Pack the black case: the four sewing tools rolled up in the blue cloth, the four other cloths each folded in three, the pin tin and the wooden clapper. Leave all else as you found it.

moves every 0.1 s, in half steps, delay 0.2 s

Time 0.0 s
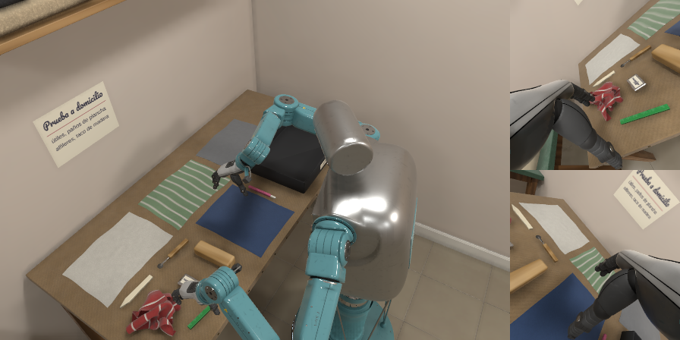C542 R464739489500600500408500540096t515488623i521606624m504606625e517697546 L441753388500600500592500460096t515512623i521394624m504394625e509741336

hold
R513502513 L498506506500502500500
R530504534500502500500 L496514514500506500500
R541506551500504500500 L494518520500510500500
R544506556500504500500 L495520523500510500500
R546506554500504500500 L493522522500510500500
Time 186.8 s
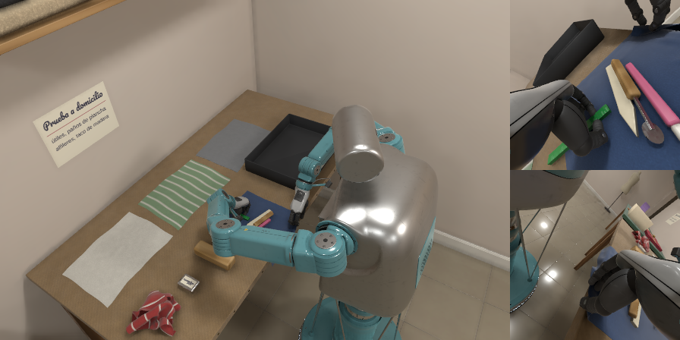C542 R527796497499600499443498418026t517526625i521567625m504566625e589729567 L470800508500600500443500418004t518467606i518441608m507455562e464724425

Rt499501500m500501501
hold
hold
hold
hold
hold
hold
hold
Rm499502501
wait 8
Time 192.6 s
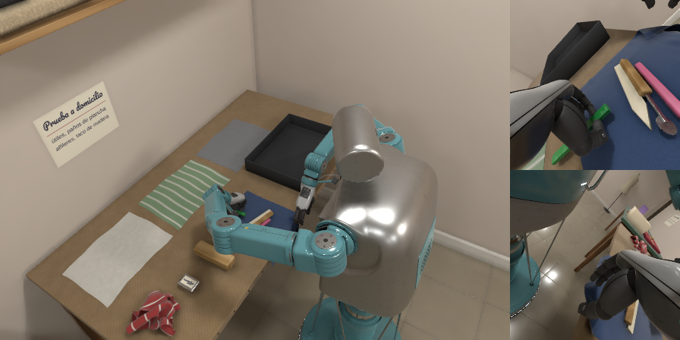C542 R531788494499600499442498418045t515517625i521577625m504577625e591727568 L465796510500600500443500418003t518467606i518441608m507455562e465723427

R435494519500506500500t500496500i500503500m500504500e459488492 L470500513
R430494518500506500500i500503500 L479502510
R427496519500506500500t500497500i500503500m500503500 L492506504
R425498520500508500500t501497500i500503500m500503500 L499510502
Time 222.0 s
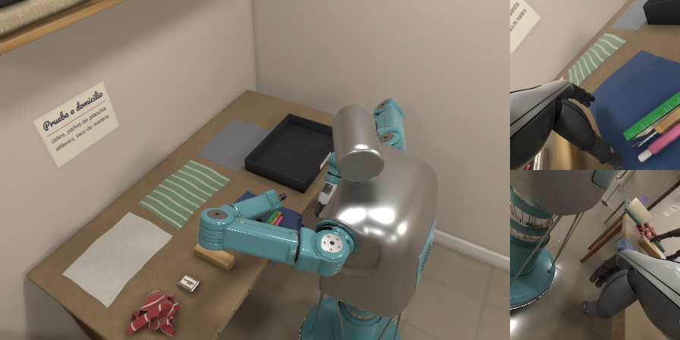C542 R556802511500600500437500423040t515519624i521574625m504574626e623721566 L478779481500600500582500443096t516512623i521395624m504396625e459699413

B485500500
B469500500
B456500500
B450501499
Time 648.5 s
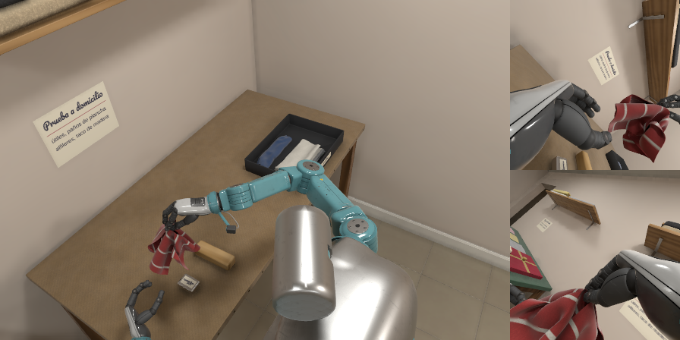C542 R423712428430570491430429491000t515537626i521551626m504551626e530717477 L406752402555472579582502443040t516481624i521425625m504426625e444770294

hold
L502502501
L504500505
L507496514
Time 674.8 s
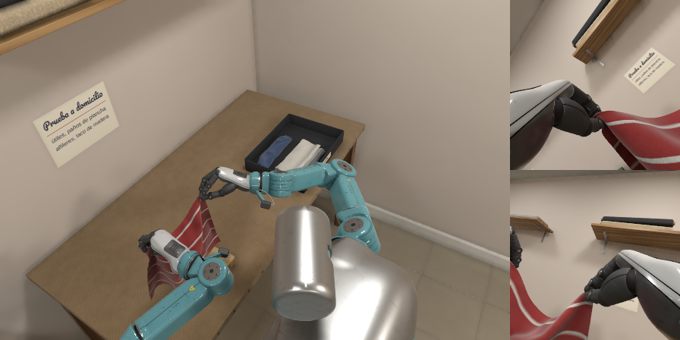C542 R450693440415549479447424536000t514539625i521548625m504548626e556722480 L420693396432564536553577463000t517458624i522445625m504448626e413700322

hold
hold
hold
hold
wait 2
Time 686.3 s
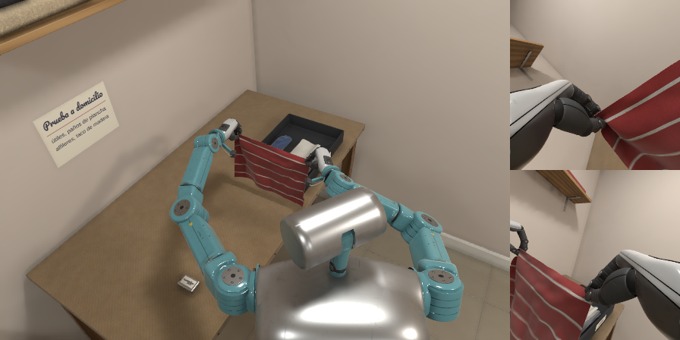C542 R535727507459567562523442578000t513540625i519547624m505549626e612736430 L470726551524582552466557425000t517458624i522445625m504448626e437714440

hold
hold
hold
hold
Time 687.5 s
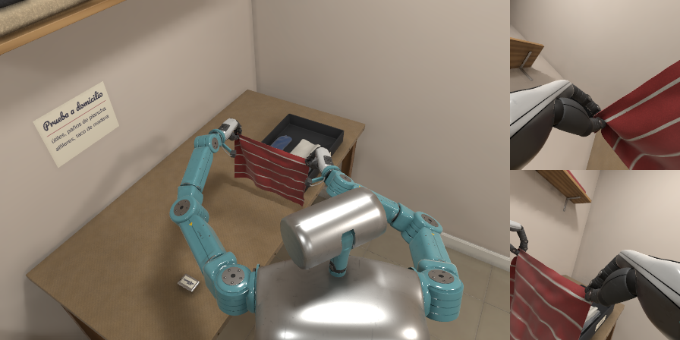C542 R535727507459567562523442578000t513540625i519547624m505549626e612736430 L470726551524582552466557425000t517458624i522445625m504448626e436714440

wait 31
R501506496497502501500 L501506496500502500500
R503514492497504501500 L503514492
R505518489498506499500 L505518489499502502500
R506520487498506499500 L506520487497502501500
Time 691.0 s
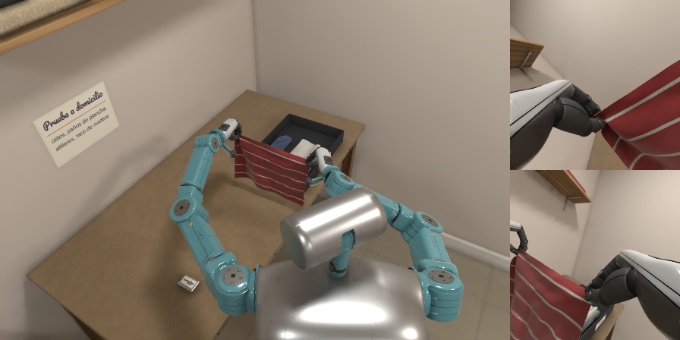C542 R535727507459567561524443579000t513540625i519547624m505549626e612737430 L471727551524582552466557426000t517458624i522445625m504448626e436714440

R506522484498506499500 L507522486497502501500
R506524484497506498500 L507526486497504501500
R504526483497506498500 L506526484
R503528485498506499500 L503528485
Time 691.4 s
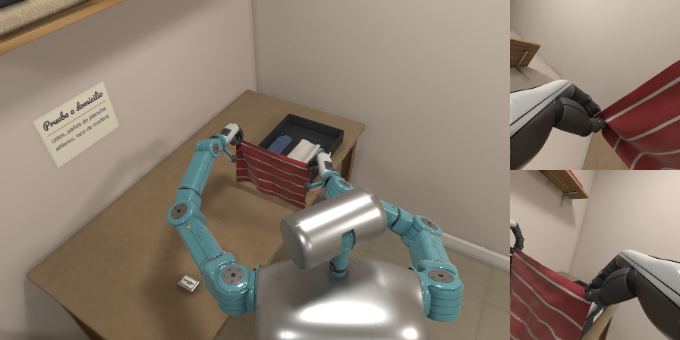C542 R536731504462568562527444578000t513540625i519547624m505549626e612740429 L472731548524583551464556425000t517458624i522445625m504448626e434716438

R498528484498504499500 L500528486499502502500
R496528485497504501500e499510494 L497528486497502501500
R493530486497502501500 L493528486497500501500
R490532486 L489530483497500501500
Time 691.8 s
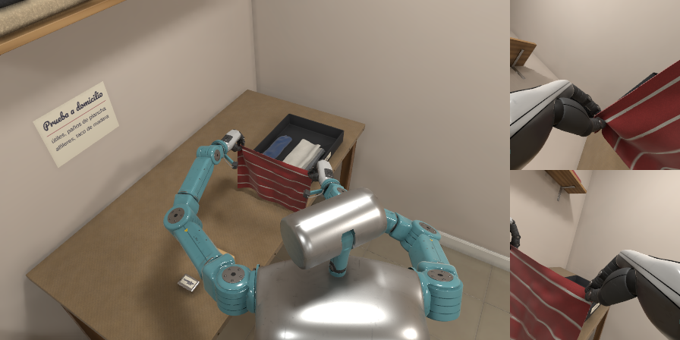C542 R537737501465570562529445578000t513540625i519547624m505549626e611743427 L472737545524583550463555425000t517457624i522445625m504448626e431719436

R486532481497500501500 L486534481e478506483
R483532479497500501500 L483534479497500501500e477506480
R479536474497500501500 L481536475
R478536471497500501500 L480536472497500501500
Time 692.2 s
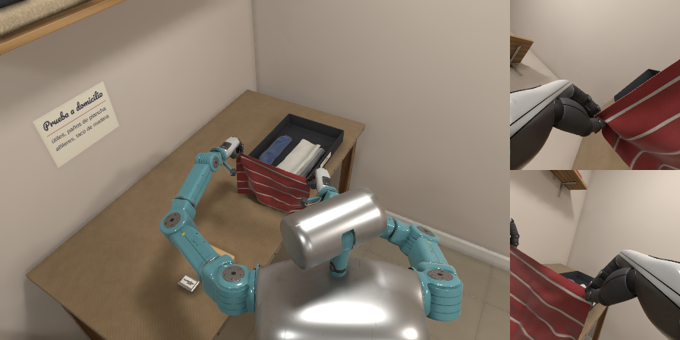C542 R535743498465571562530446579000t513540625i519547624m505549626e610746426 L470743542524584548462554425000t517457624i522445625m504448626e427721433

R477540470 L477538470
R477538470497500501500 L477538470499502502500
R477538470 L478538468496502502500
R477538470497500501500e485518490 L477536470
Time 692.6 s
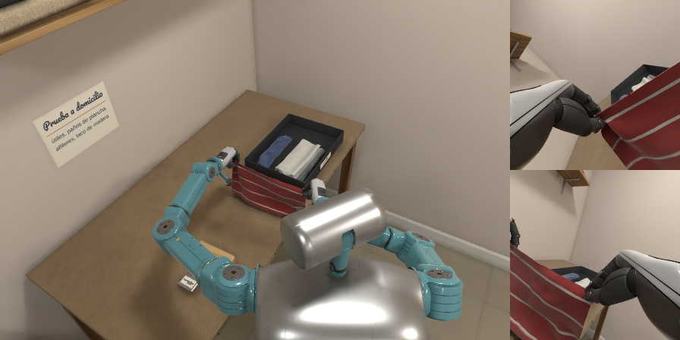C542 R530751492465572560530448580000t513540625i519547624m505549626e608751423 L466751536523585547462552424000t517457624i522445625m504448626e422724428

R477538470e487516491 L477538470497500501500
R477538473497500501500 L477538470497500501500
R477536473 L476536472
R477536473497500501500 L476536472499500502500
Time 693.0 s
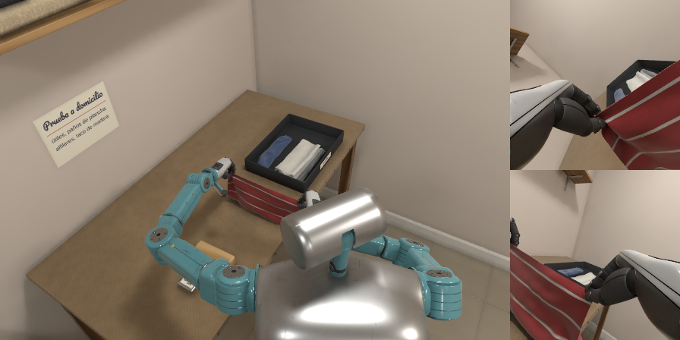C542 R525759486464572559530449581000t513540625i519547624m505549626e604755421 L461759530523586545461551423000t517457624i522445625m504448626e417726422

R476538472497500501500 L476536472497500501500
R474536471497500501500 L476538472496500502500
R474538471497500501500 L476538472
R474538471e481516485 L477538470497500501500
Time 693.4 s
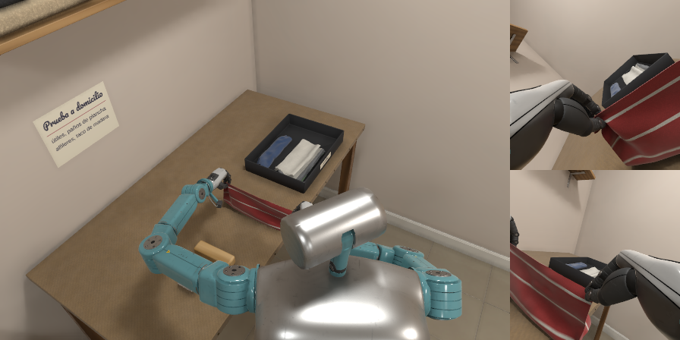C542 R520767480464573558531451581000t513540625i519547624m505549626e600760417 L456767523522587544461549422000t517457624i522445625m504448626e413728417

R474536471499500502500e482512488 L474536471497500501500
R476536472496500502500 L473534472497500501500
R476534475 L476534475
R478530476497500501500 L478530476497500501500
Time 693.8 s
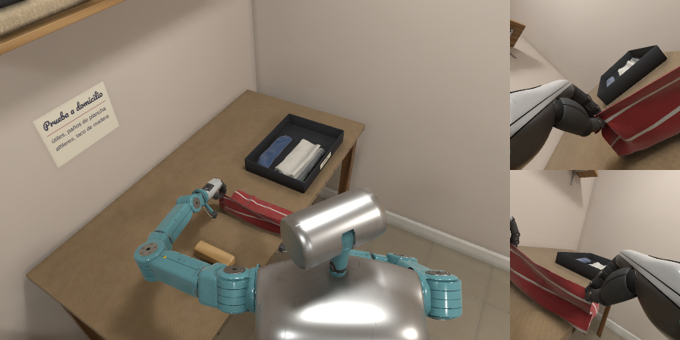C542 R514775473463574557531452582000t513540625i519547624m505549626e596764414 L450775517521588543461548421000t517457624i522445625m504448626e410730411

R479526477 L479526477
R483522479497500501500 L483524479499500502500
R483520482 L484520480499500502500
R485518483 L485516483497500501500
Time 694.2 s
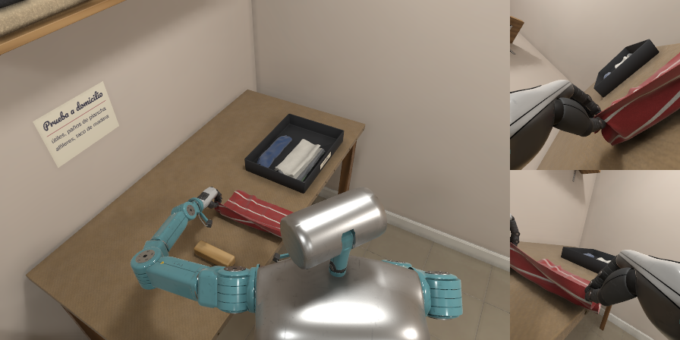C542 R510782468463575555532454583000t513540625i519547624m505549626e592767411 L445781512521589541461546421000t517457624i522445625m504448626e408732407

R487516484499500502500 L487516484
R490514486497500501500 L489514488499500502500
R491510489 L491512489499500502500
R492508490 L492508490
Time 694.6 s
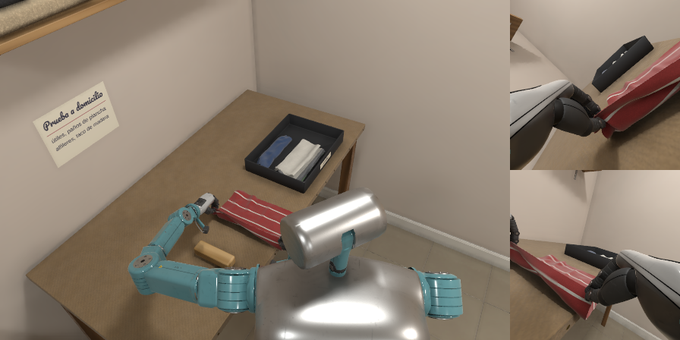C542 R506786464463575555532455583000t513540625i519547624m505549626e589769408 L442785508520589540460545420000t517457624i522445625m504448626e407733403

hold
hold
R500500500
hold
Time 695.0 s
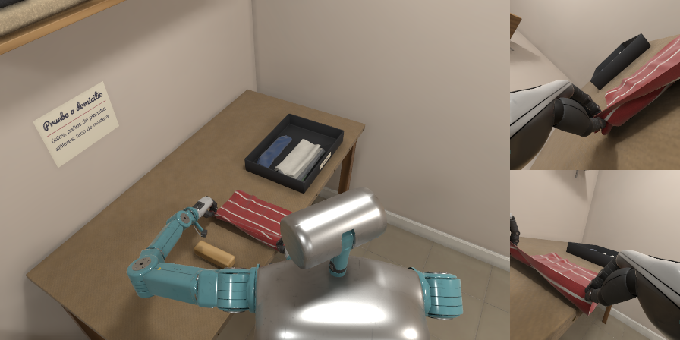C542 R505787462463576554532456584000t513540625i519547624m505549626e588769407 L440787506520590540460544420000t517457624i522445625m504448626e407734402

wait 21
R496504495 L496504495
R492508487e493500500 L492508487
R486512481 L487512480
R486512478 L486512478
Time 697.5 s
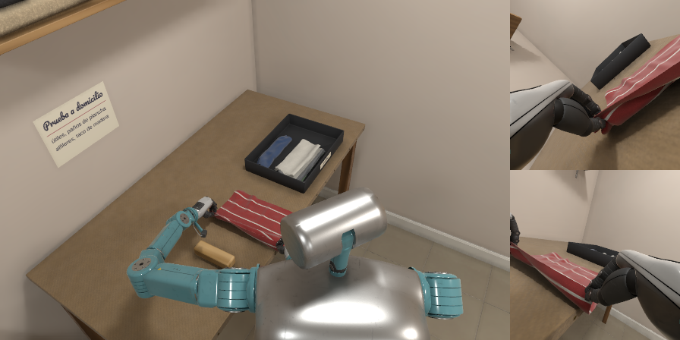C542 R504788462462576554532456584000t513540625i519547624m505549626e587770407 L440787506519590540460544420000t517457624i522445625m504448626e407734402

R486512478 L488512478
R486512481 L490512479
R488510485 L491510484
R493506488 L492506490
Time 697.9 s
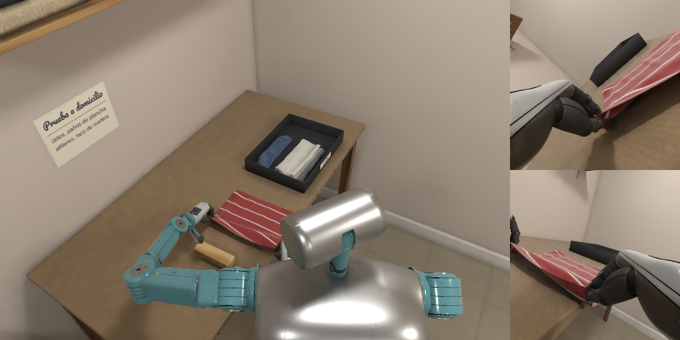C542 R501790457463575554532456584000t513540625i519547624m505549626e585771405 L437790501519590540460544420000t517457624i522445625m504448626e405734398

R497502493t503512496i501496498m500498498 L496502495t499493497i499505498m500502498
Rt502506498i501501500m500501499 Lt499500499i499502499m500498499
R500496500t502496499i501510501m500508500 L500498500t499509501i499495501m500491500
Rt502501499i501508502m500503500 L500496500t499506501i500498501m500495501
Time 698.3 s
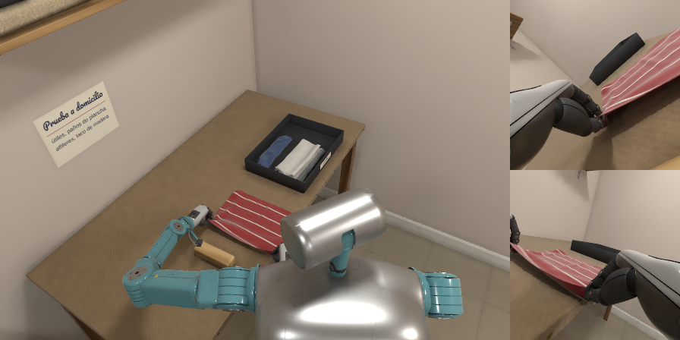C542 R500792455463575554532456584000t513540625i520547624m504550625e583771404 L436791499520590540460544420000t516458624i522445625m504448625e405735395

R500496500t502496499i500509500m499507500 L500496500t499510501i500493501m500492501
R500496500t501498500i500503500m500503500 Lt500503500i500498500m500498500
Rt500492500i500507499m500507500 L500498500t500507500i500494500m500494500
Rt500491501i500509500m500508500
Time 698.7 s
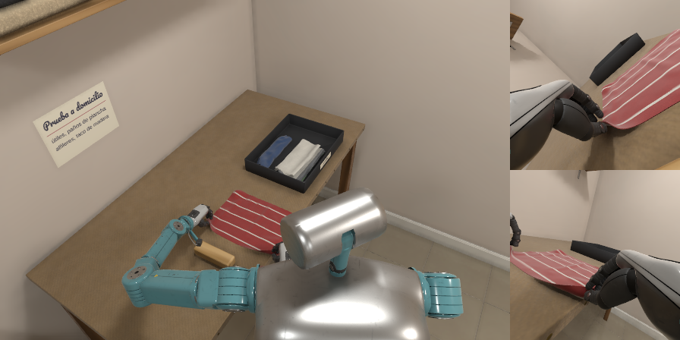C542 R500791455463576554532456584003t515538624i521556626m504556625e583771404 L436790499519590540460544420012t515467625i521440626m504440626e404734395

Lt500504500m500496500
Rt500496500
hold
hold
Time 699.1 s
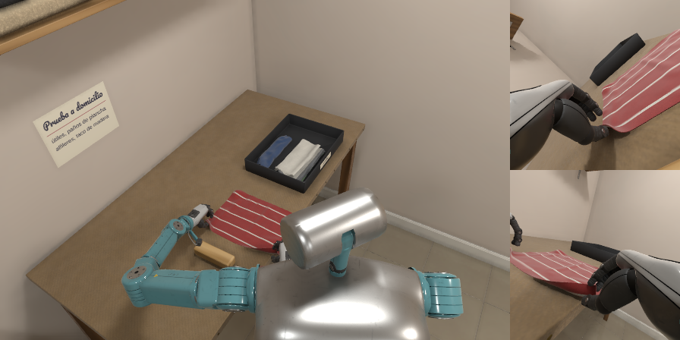C542 R500791455463576554532456584020t515529625i521565625m504565625e583771404 L436790499519590540460544420021t515472625i521435626m504435626e404734395

hold
Rt500499500i500501500m500501500 Lt500501500i500499500m500499500
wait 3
Rt500499500m500501500
R498498499500498500500 L498498496
R496494495500496500500i500501500 L494496491t500501500i500499500m500499500
R494490491500494500500 L490492486
R495486489500494500500t500499500 L488490482e489478488
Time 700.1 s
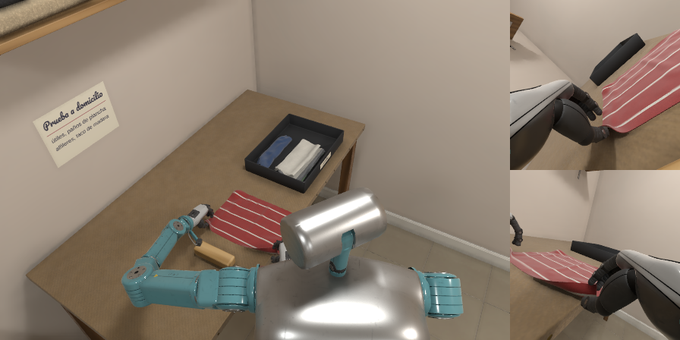C542 R500790455462576554531456584024t515527624i521566626m504567625e583771404 L436790499520590540460544420023t515472625i521434626m504434626e404734395

R496482492500492500500 L488486482e488474489
R496480495500492500500t500498500i500502500m500502500 L490482486t500502500i500498500m500499500e491480489
R501476498500492500500t500498500 L495480489m500498500
R508470503499492497500t500497500i500502500m500503500e514488519 L497474493
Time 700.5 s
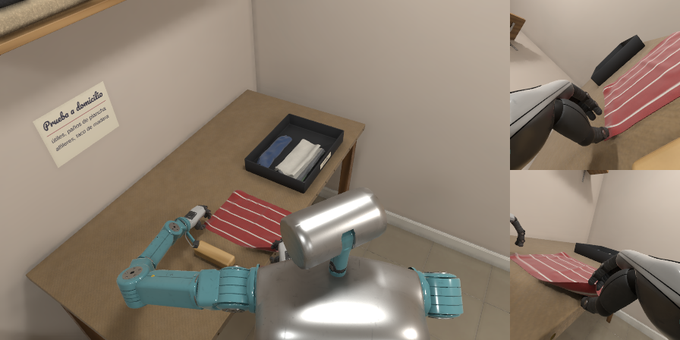C542 R499788453460576552527456586025t515527624i521567626m504567625e584771405 L433788496519590540460544420025t515473624i521433626m504433626e402730392

R516464506500492493500i500502500e519486525 L498466496t500503500i500497500m500497500
R522458507501492491500t500498500i500502500m500502500e522484524 L498458499t500502500i500498500m500499500
R523456508501492491500t500497500i500503500m500503500e523482523 L498456499t500504500i500497500m500497500
R522458507501492491500e521482523 L499458497t500502500i500499500m500499500
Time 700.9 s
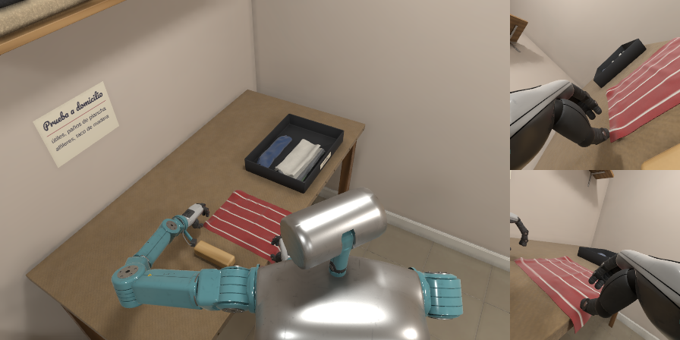C542 R500781454459577549521455587031t515524624i521570626m504570625e587769408 L433782494519590540460544420030t515475624i521431626m504430626e400725391

R520466506500494493500t500497500i500503500m500503500e517484518 L498466499t500504500i500497500m500496500
R516474506499496494500 L498472499
R508484503t500498500
L500494500
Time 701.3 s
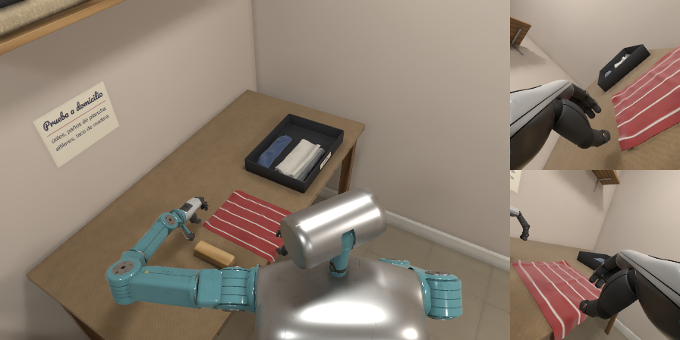C542 R505773455461579547514454588037t515521624i521573626m504573625e592765413 L432774494519590540460544420036t515479624i521428626m504428626e399719390

hold
hold
hold
hold
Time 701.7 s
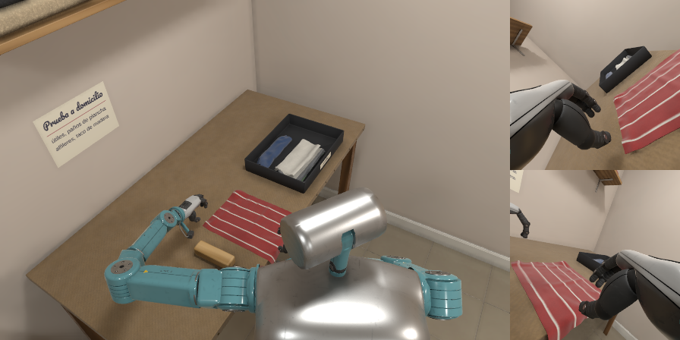C542 R506771455461579547512454588040t515519624i521574626m504574625e592764414 L432772494519590540460544420040t514481624i521426626m504425626e399718389

R513500506501500496500t500499500i500501500m500501500 L518502495500498500500
R526502512t500498500i500502500m500502500 L533504490500496500500t501501500i500498500m500499500
R529502514501500496500 L534502492500496500500t501502500
R526500512501500496500 L529500493500496500500
R522500510499500494500 L527500492500496500500t500501500
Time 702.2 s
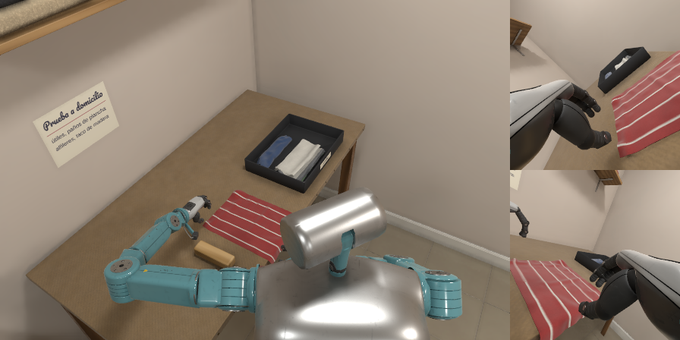C542 R509771457463580547511454588042t515518624i521575626m504576625e595764414 L436772492519590540461544419041t515481624i521425626m504425626e398717389

R522500510499502494500t501499500i500501500m500501500 L530500491500496500500t500501500i500499500m500499500
R526502512501502496500 L534502492501496498500
R527502513501500496500t500499500e526490508 L537502491501496498500
R529502514499500494500 L538502489500494500500
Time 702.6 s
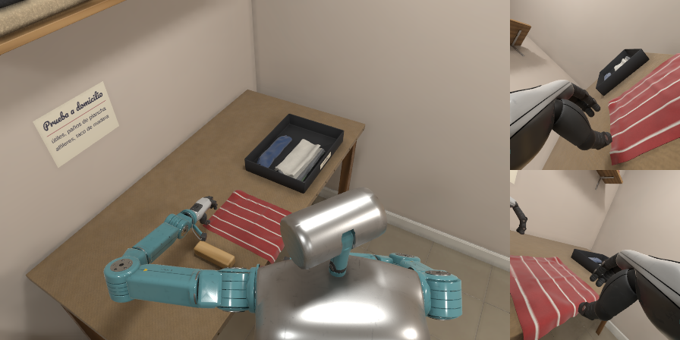C542 R514771459466582547510453588044t515517624i521576626m504577625e599763414 L442772491518590541463544418043t515483624i521424626m504424626e398716389

R533502515500502493500t500498500i500502500m500501500 L547502488500494500500t500501500i500499499m500499499
R546502518501502491500 L560502485501492498500
R552502520499502490500t500498500i500502500m500502500 L573502481503490499500t500502500i500498500m500498500
R551502517499502490500e542484502 L579502478503488499500
